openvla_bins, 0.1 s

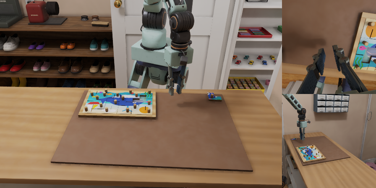R 142 -20 1027, -1 85 53, -94 18 -30, 24. Base. Camera 618, 0 -84 -54

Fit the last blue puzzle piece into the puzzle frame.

146 126 132 128 131 130 44 128 128 128
